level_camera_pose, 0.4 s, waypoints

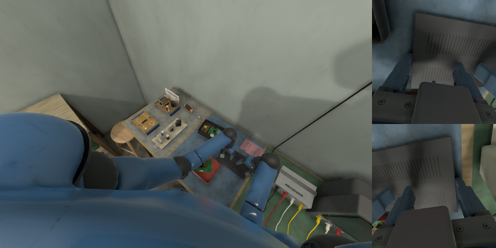R 364 798 214, -15 98 12, 73 19 -65, 73. L 267 799 300, 15 98 -13, 73 -20 -65, 73. Base. Camera 1622, 0 83 56, 100 0 0
R591700304485598512573519435073 L567700325515598487573480435073 B500500500

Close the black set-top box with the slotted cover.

R590691307484598514573521435072 L567691327516598486574479436072
